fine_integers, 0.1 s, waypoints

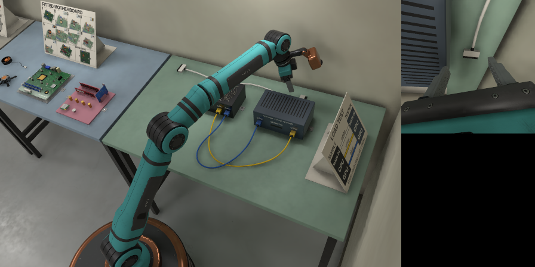R 1028 10 127, 20 -18 -96, 66 75 0, 75. Base. Camera 200 -759 1227, 27 57 -78, 80 -58 -15
102804,996,12724,10235,26960,-1408,7547,0,0,0

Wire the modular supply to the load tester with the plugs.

106344,251,8965,14161,25389,-1905,7547,45,9,9
